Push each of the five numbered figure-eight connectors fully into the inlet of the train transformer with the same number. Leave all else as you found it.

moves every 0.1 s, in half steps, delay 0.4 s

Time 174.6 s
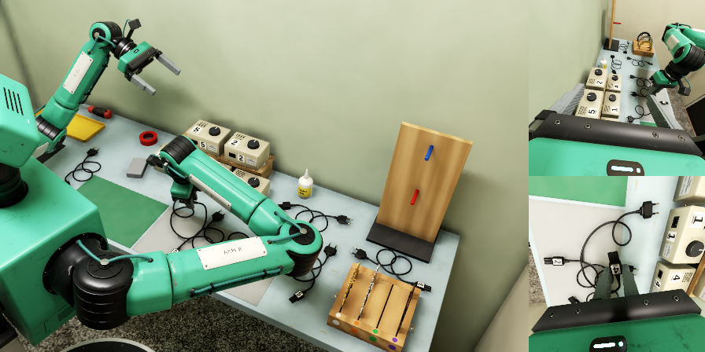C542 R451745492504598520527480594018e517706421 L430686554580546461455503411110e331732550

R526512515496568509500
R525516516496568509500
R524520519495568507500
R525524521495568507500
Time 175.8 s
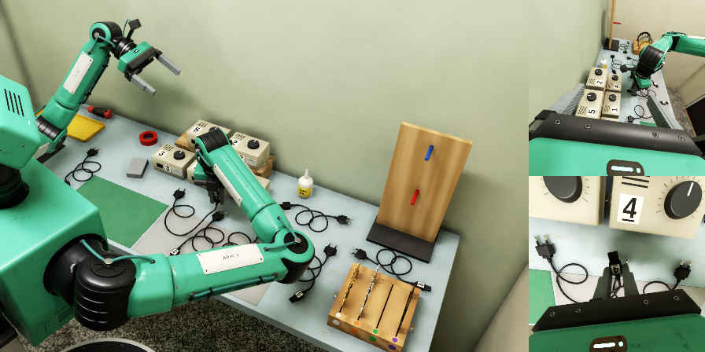C542 R468756504502600503598499478019e513717424 L430686554580546461455503411110e332732551

hold
R501498497500500500500
hold
R503500501501502502500
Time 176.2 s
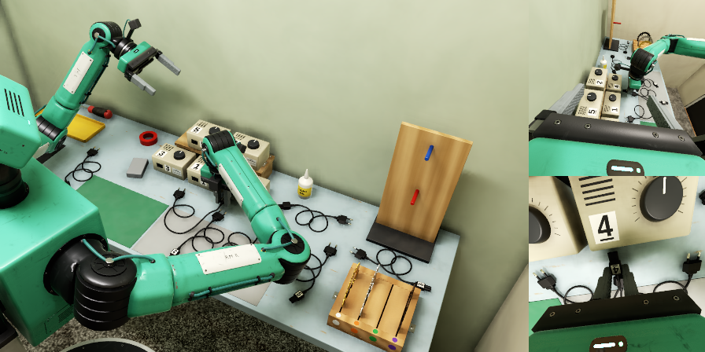C542 R471760507501600501589500455019e511720425 L430686554580546461455503411110e332732551

R506500503
R508500502501504502500
R509500504
R507500505
R506498508
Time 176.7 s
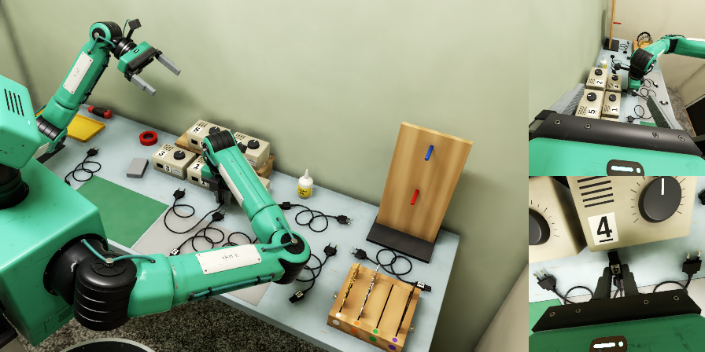C542 R471760507500600501589500454019e511720425 L430686554580546461455503411110e332732551

R505498509
R505498509
R505498509
R506498511
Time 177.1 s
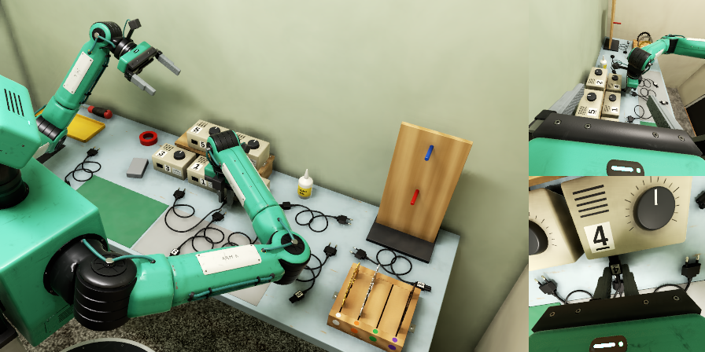C542 R473761509499600501588501453019e511720425 L430686554580546461455503411110e332732551

R507498512
R507498512
R508498511
R510498515
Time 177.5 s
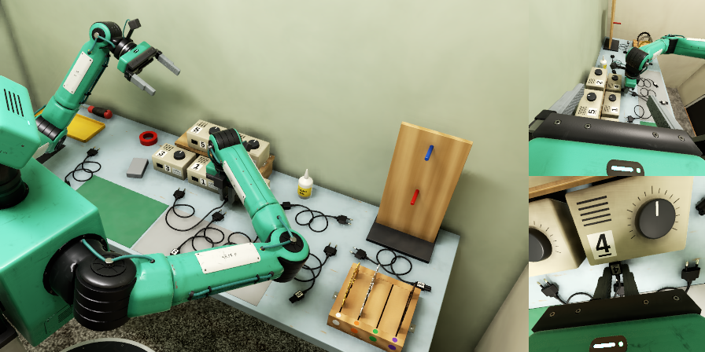C542 R474761511499600501588501453019e511719427 L430686553580546461455503411110e332732551

R512498518
R511498517
R500500500500500500500
R502498499504502498500
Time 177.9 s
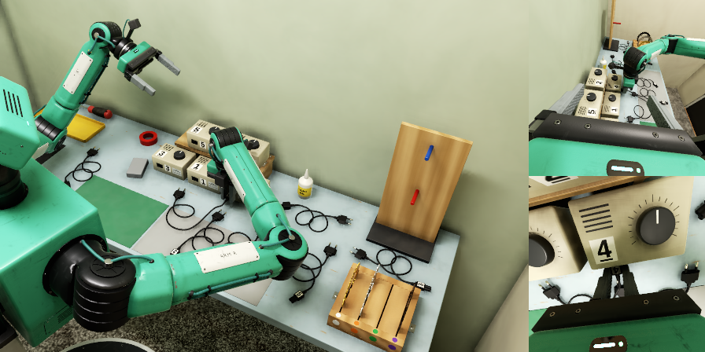C542 R475761512499600500588501453019e510719428 L430685553580546461455503411110e332732550

hold
hold
hold
hold
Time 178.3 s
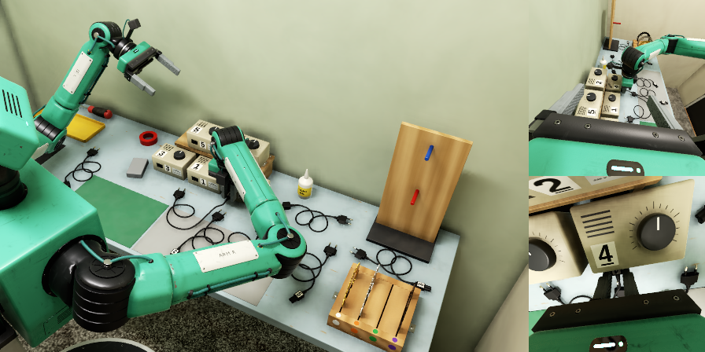C542 R475761513499600499588501453019e510719429 L430685553580546461455503411110e332732550

hold
R501498497504502498500
R499498494
hold
R499496494500500500500
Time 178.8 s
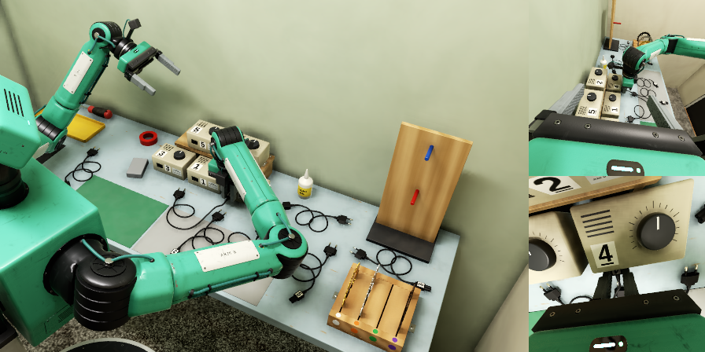C542 R475761513499600500588501453018e510719428 L430686554580546461455503411110e332732551

hold
hold
R500498496
hold
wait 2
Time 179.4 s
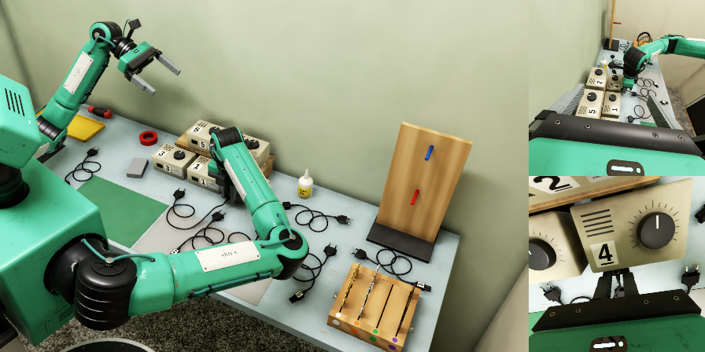C542 R475761513499600501588501453018e510719428 L430686554580546461455502411110e331732551

R501498497
hold
hold
hold
R501498497500500500519
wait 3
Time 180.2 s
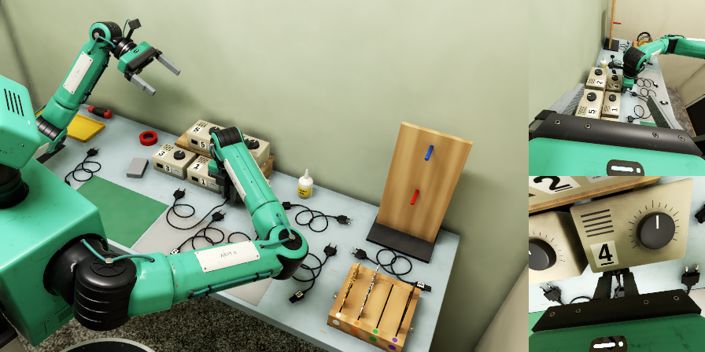C542 R475761513499600501588501453018e510719428 L430686554580546461455503411110e332732550

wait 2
R497486481504490498500
R494470463507476496500
R491452441509458495500
R491444428510444493500
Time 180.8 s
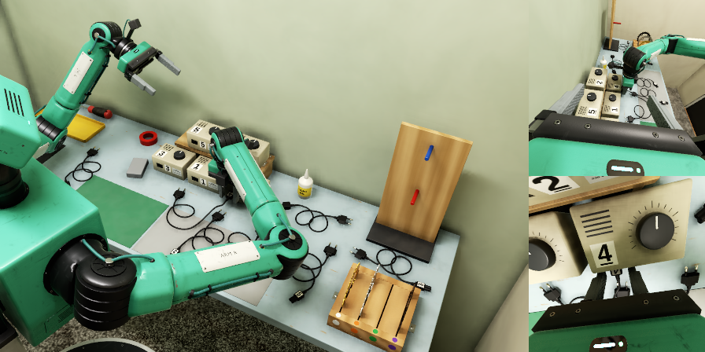C542 R475761513499600501588501453037e510719428 L430686554580546461455503411110e332732550

R493452424510436490500
R498466428508432489500
R501480434505432488500
R503488437504432486500
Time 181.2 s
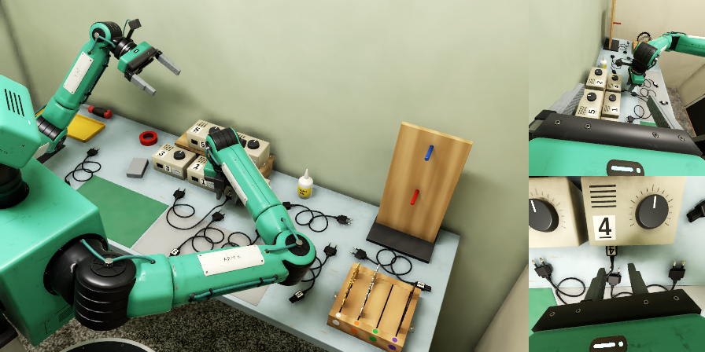C542 R474754504502600506596500474037e514717422 L430686554580546461455503411110e332732551

R503492437501432488500
R504494439496432488500
R505498438493434490500
R504502439489434492500
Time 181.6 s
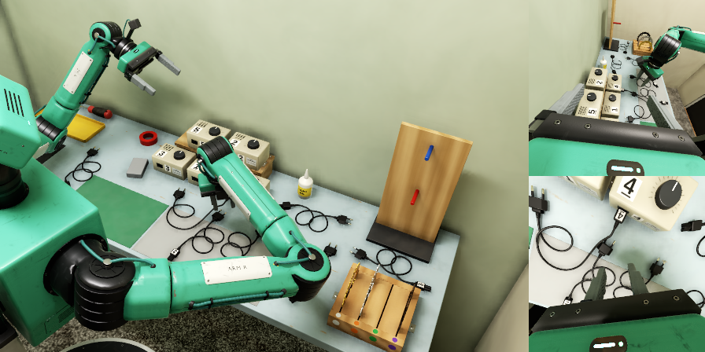C542 R473748492506599514598492516037e521712409 L430686554580546461455503411110e332732550

R504504439486434496500
R504506439483434498500
R504512439482434501500
R504520439483434502500
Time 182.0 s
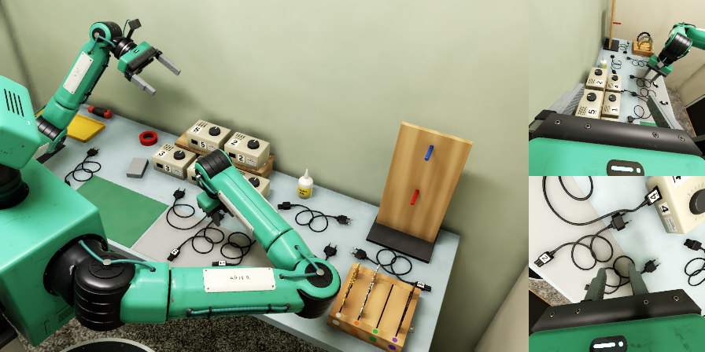C542 R474747477507599515574485566037e524709397 L430686554580546461455503411110e332732550

R504534439486438503500
R504544444490444503500
R502538458494460501500
R501526472496476502500
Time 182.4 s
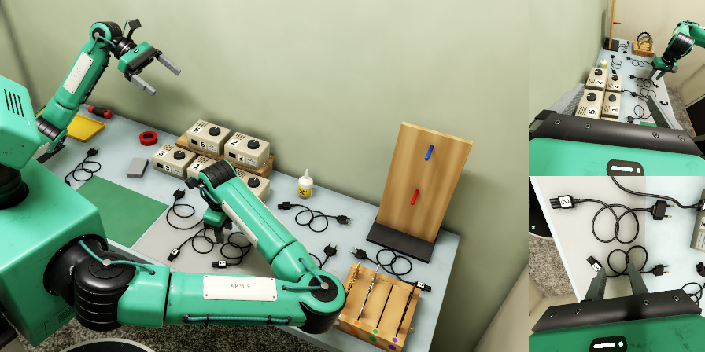C542 R475749465503600506534493594037e526707387 L430686554580546461455503411110e332732550

R500512487498490501500
hold
hold
hold
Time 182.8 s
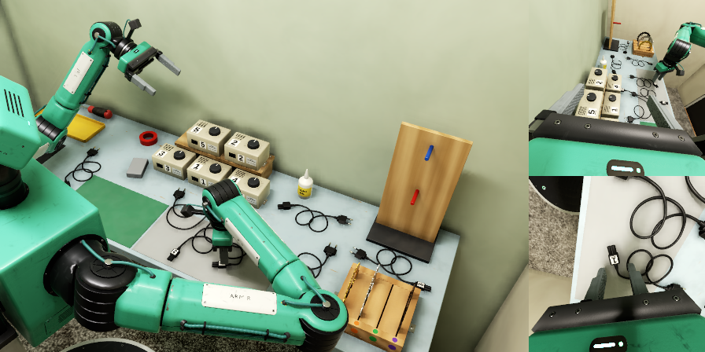C542 R476757454500600501499499600037e526708378 L430685553580546461455503411110e332732551

hold
hold
R498498501
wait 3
R496508502502500499490
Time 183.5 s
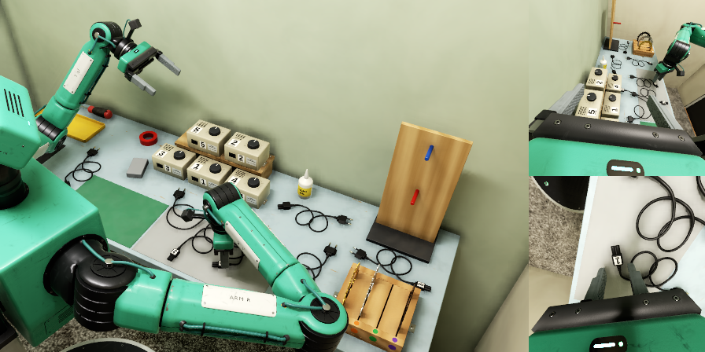C542 R476758453500600500496500600037e526709376 L430686553580546461455503411110e332732550

R496520502
R496530502499500498500
R498532501
R499526498
R499514498
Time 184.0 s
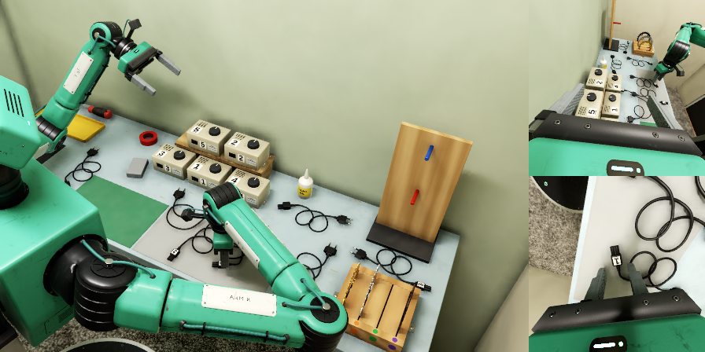C542 R476759454500600500496500600037e526709376 L430686553580546461455503411110e332732550

R499506498
hold
hold
R499504498498500501473
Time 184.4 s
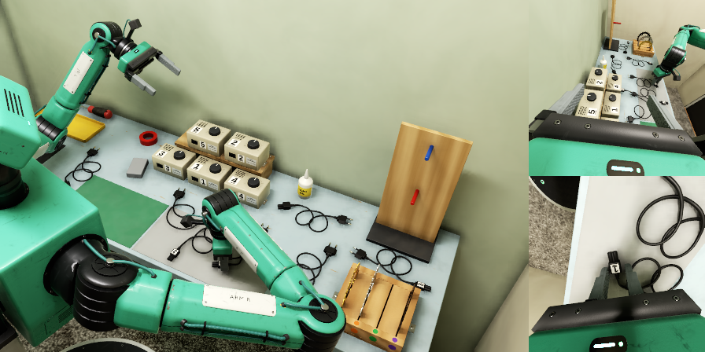C542 R475765454501600500496500600027e525712377 L430686554580546461455503411110e332732550

hold
hold
hold
hold
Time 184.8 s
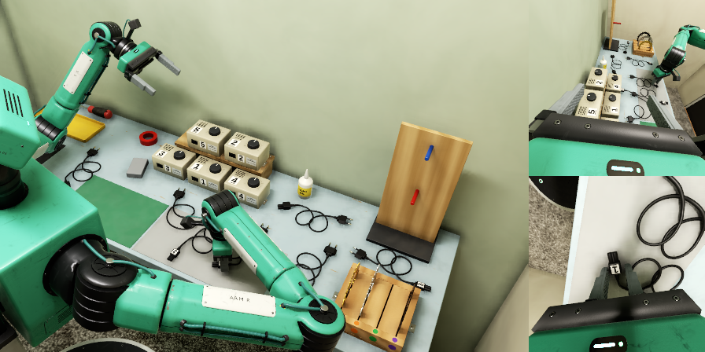C542 R475766454501600501496499600027e525712377 L430686553580546461455503411110e332732550

hold
R493486504502510499500
R485462515506522499500e502488524
R476430536512538498500e505478543
R466412550519552497500
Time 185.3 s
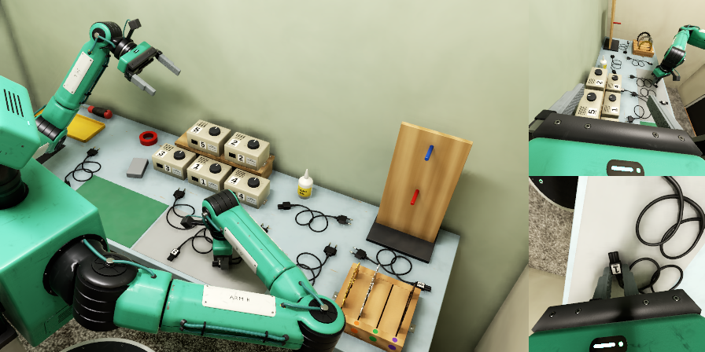C542 R475765455501600500496500600018e525712377 L430686554580546461455503411110e332732550

R459424558521560498500
R456446562523566501500
R455470565526566506500
R458482566527566508500
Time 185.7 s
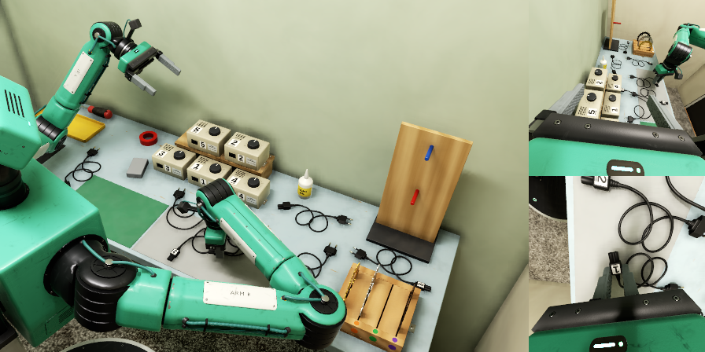C542 R472756460502600506517493598018e525710382 L430686553580546461455503411110e332732551

R456490567523566513500
R454496566516568517500
R454500566506568520500
R455502568500566521500
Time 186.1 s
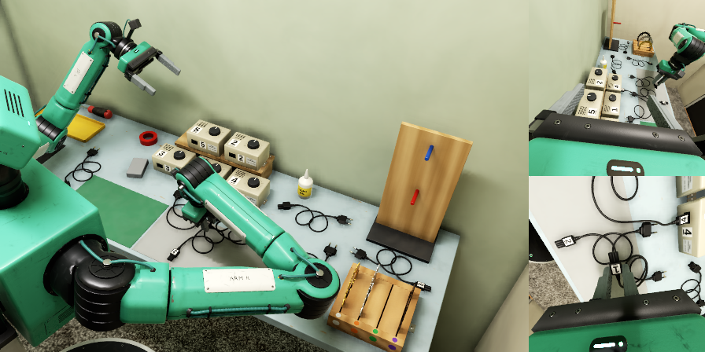C542 R463746474507598521560479577018e524709397 L430686554580546461455503411110e332732551

R456506567493566520500e463500583
R457512568488566520500e460484585
R463518570484564517500e457490580
R468528572483560514500e457488573
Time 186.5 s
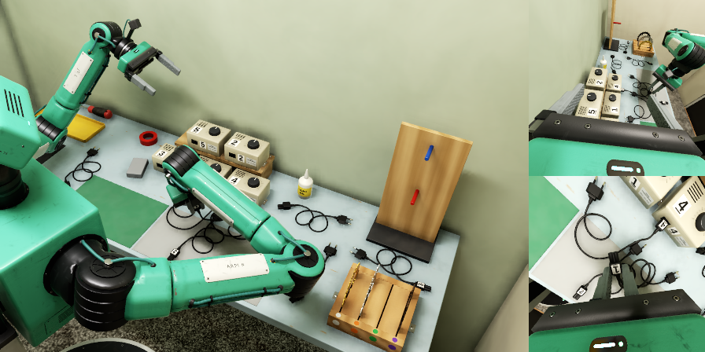C542 R454745488507597525591484537018e518715414 L430686554580546461455503411110e332732551

R480534568485552510500e457490564
R487536561488542507500
R493540554488534504500
R496536548492528502500
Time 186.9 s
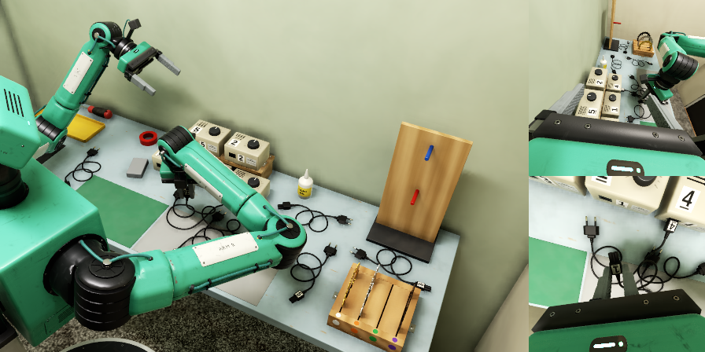C542 R445749504502599512600499491018e509714432 L430686554580546461455503411110e332732551

R500526534494520501500
R500516521496512500500
R499506507
R500502500
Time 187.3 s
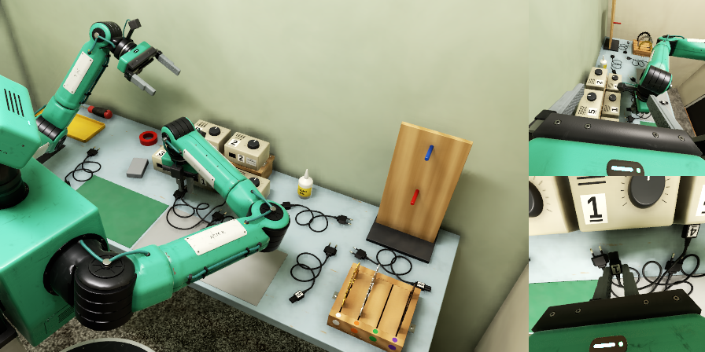C542 R443757517500600501593501462018e500714444 L430686554580546461455503411110e332732551

hold
hold
hold
hold
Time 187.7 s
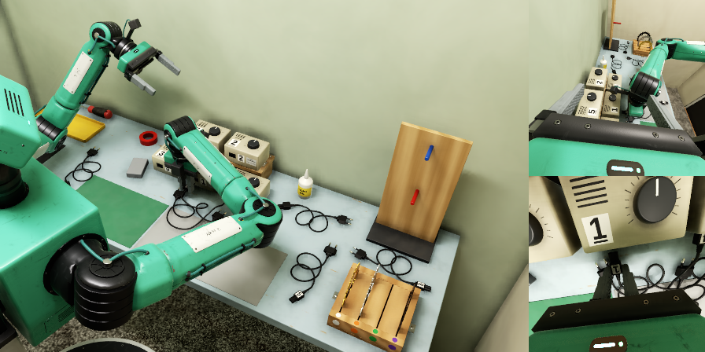C542 R442761521499600499589500455019e496716448 L430686554580546461455503411110e332732551

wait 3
R502496499500502500500
R502496504503502501500
R502496508503504501500
R503496510503504501500
R503496510
R505496509
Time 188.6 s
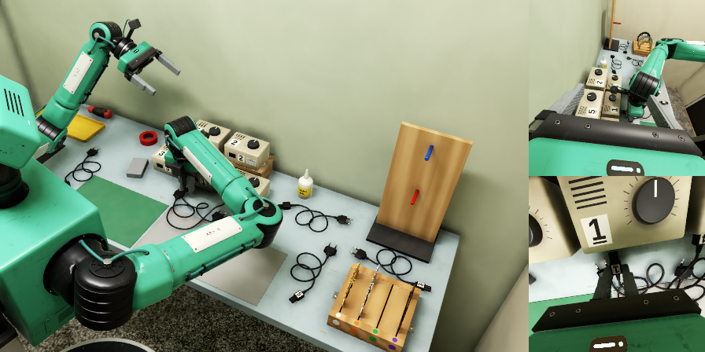C542 R443760522499600499589500455019e496716448 L430686554580546461455503411110e332732551

R505498509
R505498509
R506498508
R508498507
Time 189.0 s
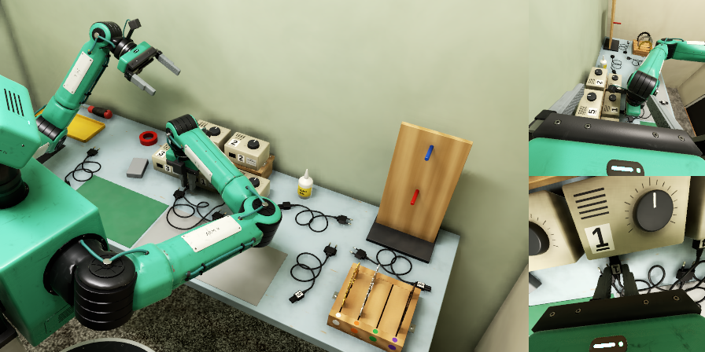C542 R443760524499600500588501453019e496716448 L430686554580546461455503411110e332732551

R507498510
R508498511
R508498511
R511498512
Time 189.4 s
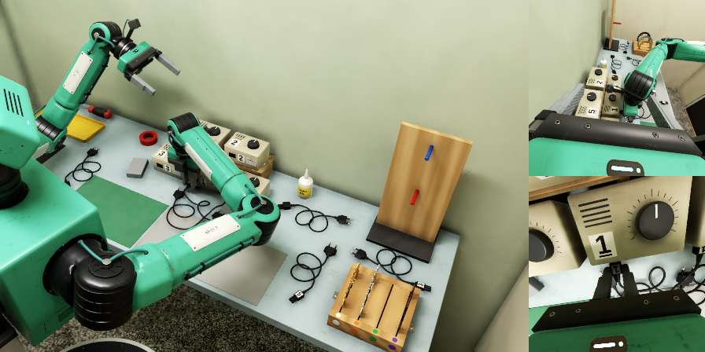C542 R444760526499600500588501453019e495715449 L429686554580546461455503411110e332732551

R513498516
R514498517
hold
R502500499502500499500
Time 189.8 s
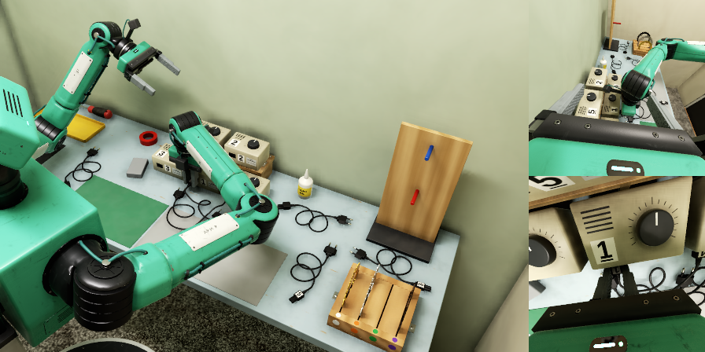C542 R445760527498600499588501453019e494715450 L430685553580546461455503411110e332732551

R502498499504502498500
hold
hold
hold
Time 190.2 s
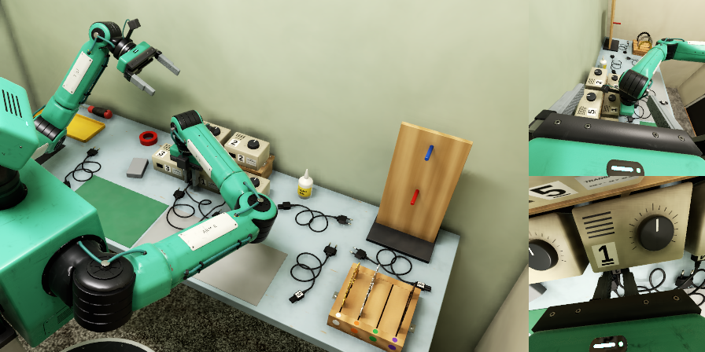C542 R445760528498600498589501454018e493715451 L429685553580546461455503411110e332732550

hold
R503498496504500498500
R501498493
hold
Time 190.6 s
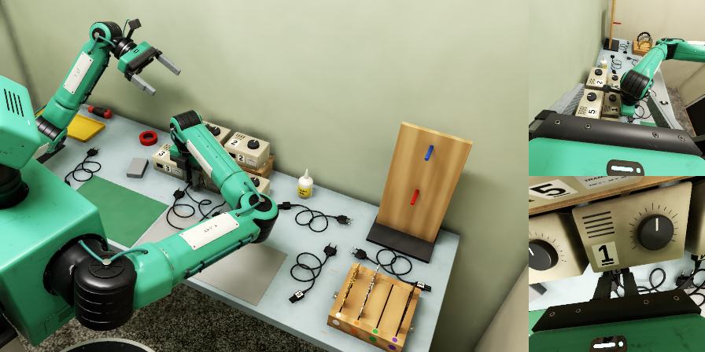C542 R445760528499600499588501453018e494715451 L430686554580546461455503411110e332732551

hold
hold
R500498496500500500500
hold
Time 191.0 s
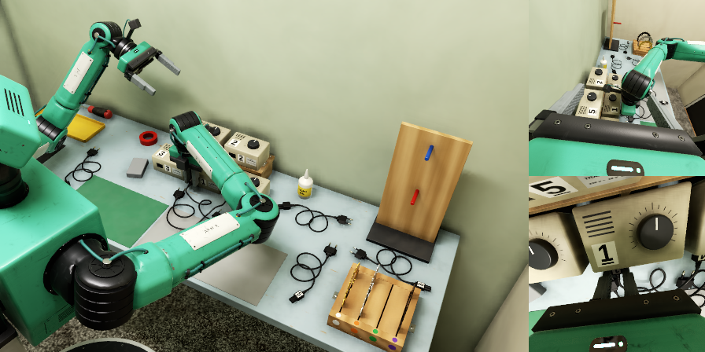C542 R445760528499600501589501454018e494715450 L430686554580546461455502411110e332732551

hold
hold
R500498496500500500519
hold
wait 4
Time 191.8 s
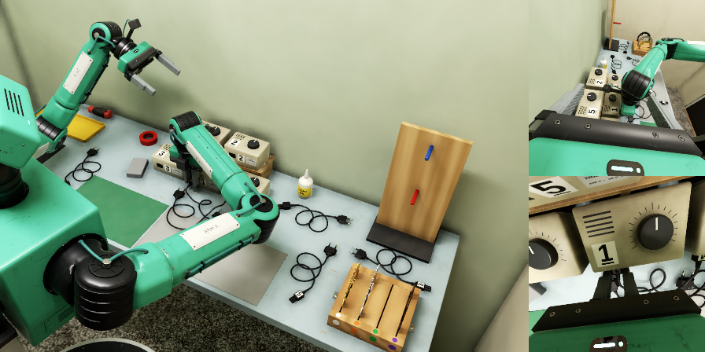C542 R445760528499600501589501454026e494715450 L430686554580546461455503411110e332732551

R509484484502504499500 L488498499508498507500
R525466466506508499500 L474496503517494514500
R549448447512514496500 L456492503531490524500
R572442432515520494500 L442492506540488533500
R594450427517526493500 L434492508547486536500e446420522
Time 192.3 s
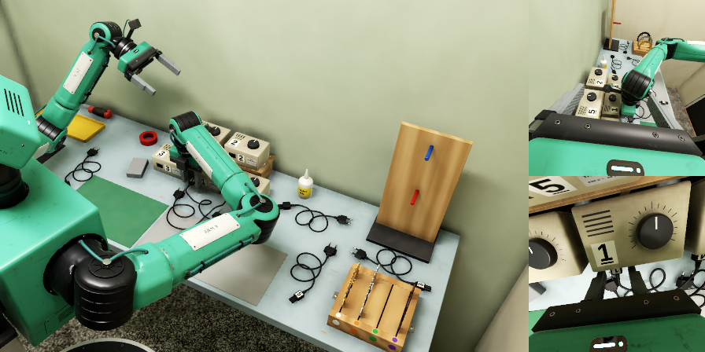C542 R445760528499600501589501454037e494715450 L430686554580546461455503411110e332732551

R610464430514530492500 L430494508548484538500e433410518
R617476435513532491500 L424494511548484538500e424400511
R621482437515532490500 L416494513548484538500e417398502
R621484437516532491500 L406496514548484538500e413400490
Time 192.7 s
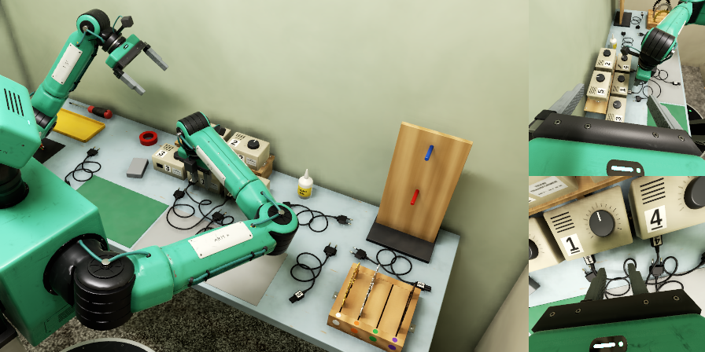C542 R457750516503599510582503443037e505712439 L419685556571568481461516410110e325722554

R621486437515532494500 L397500515545484537500e410412480
R621490437513532495500 L390504516541486535500e410430469
R622492439512532498500 L393506517535488531500e424458468
R622494439509532500500 L416504513526492523500
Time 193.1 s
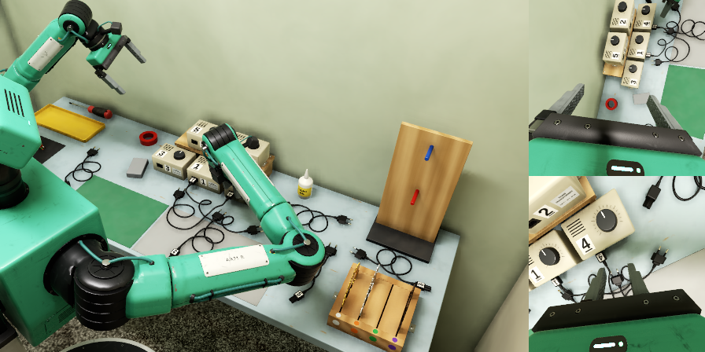C542 R479745505512598518569505428037e518709417 L405684558553584512464535414110e309702556

R622496439508532502500 L447502508517494516500
R620500440506532506500 L474500503
R622502439502532508500
R620502440500532509500 L499498498
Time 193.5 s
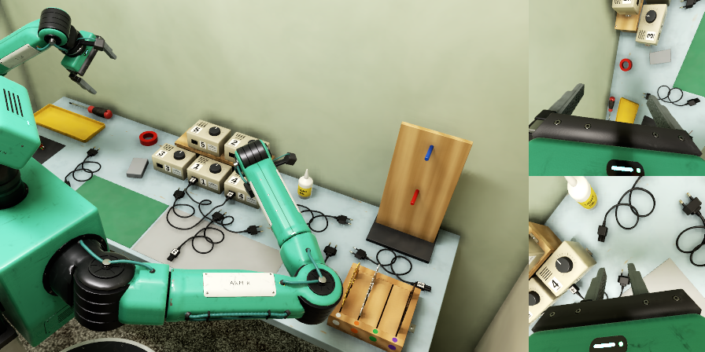C542 R508743490521595524548512413037e525708393 L380685562526585545461552424110e289687551

R618504441497532511500
R617508439493532513500
R617508439491532514500
R616510442490532515500
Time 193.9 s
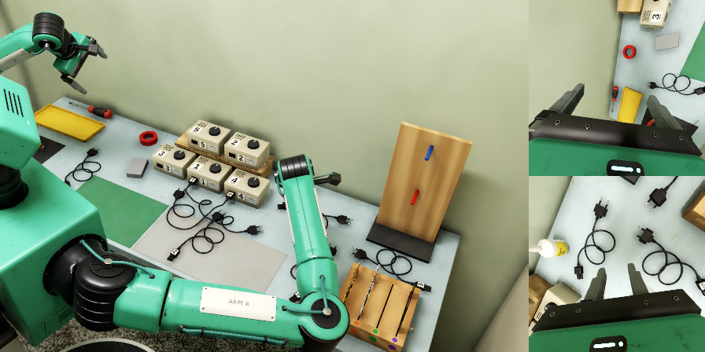C542 R530743479522595523529516406037e526707376 L375686563521584550460554426110e285686548

R616510442485532515500
R615512443485530515500
R611512445486530512500
R603516447485528510500
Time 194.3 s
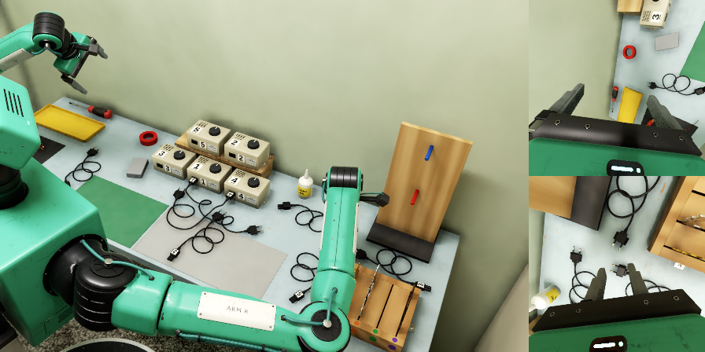C542 R559745464516598513502513401037e526706369 L376686563521584550460554426110e285686548

R594524452487524509500
R580532459489520508500
R563536466490514507500
R544530476494508506500
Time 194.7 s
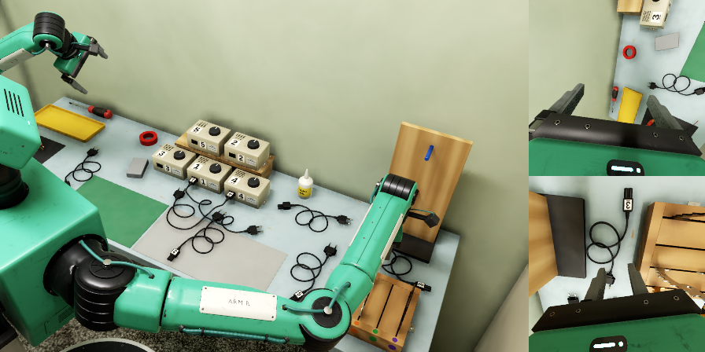C542 R584748452506600501478502402037e526704376 L376686563521584550460554426110e285686548

R526520486496504502500
R511508494497502499500
hold
hold
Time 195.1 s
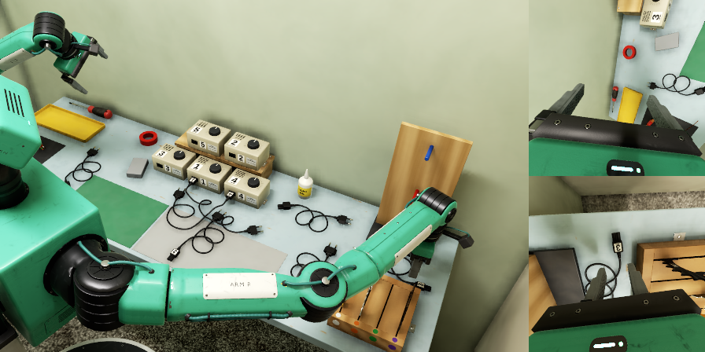C542 R600756444497600493466493406037e526703391 L376686563521584550460554426110e285686548

hold
hold
hold
R496498500
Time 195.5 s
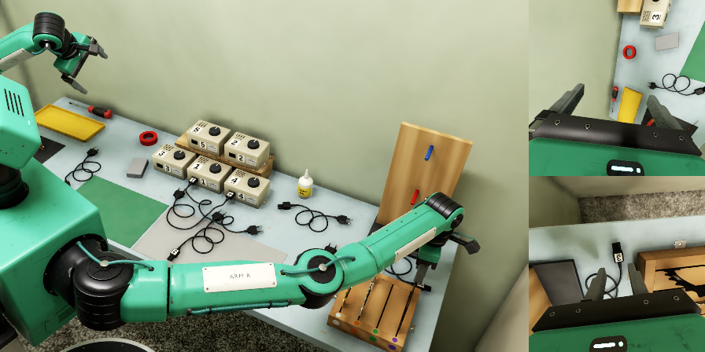C542 R602758442496600492465491407037e525702398 L376686563521584550460554426110e285686548

L496498497
R496498500
hold
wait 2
R498506492500500500493
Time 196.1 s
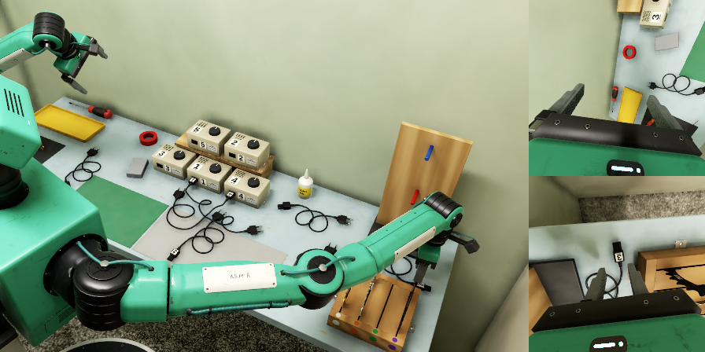C542 R602758443497600492465491407037e525702398 L375686563521584550460554426110e285686548

R500516487
R500530484502502499500
R501536488
R499528494
R496516497
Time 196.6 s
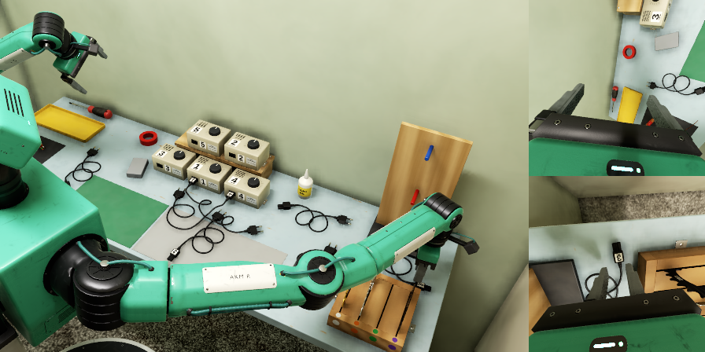C542 R602759442497600492465491407030e525702397 L375686563521584550460554426110e285686548

hold
R496500497
hold
R497498499500500500469
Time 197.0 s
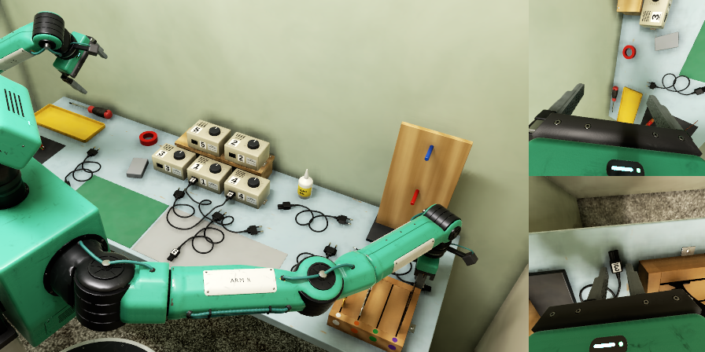C542 R603766440497600492464492407030e525705396 L376685563521584550460554426110e285686548

hold
hold
hold
hold
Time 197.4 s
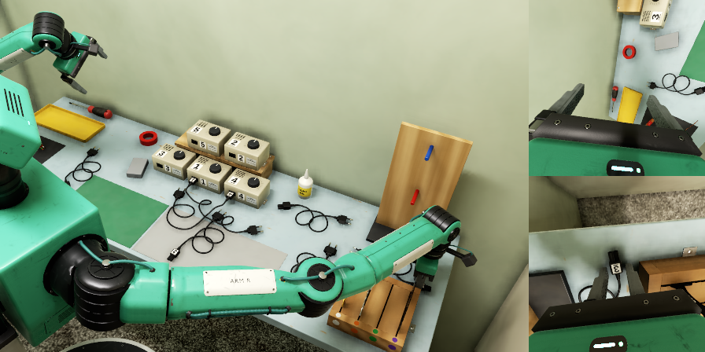C542 R603766440497600492464492407030e525706396 L375685563521584550460554426110e285686548

hold
R498476496
R497448499
R495408503503496496500
R488382507505492493500
R482370517510484485500
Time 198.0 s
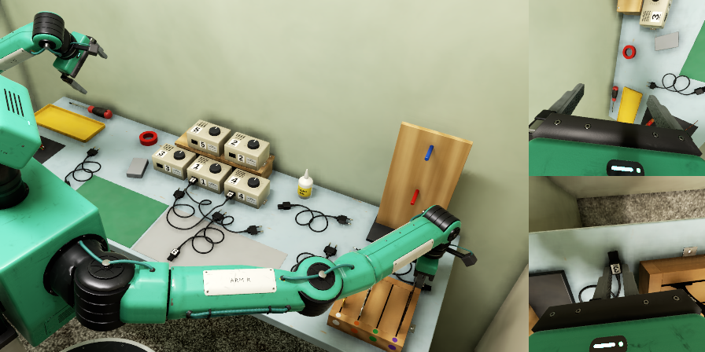C542 R603766440497600492464492407018e525706396 L375685563521584550460554426110e285686548

R473372530515474478500
R467374540518468470500
R463374545518464465500
R461374546517464464500
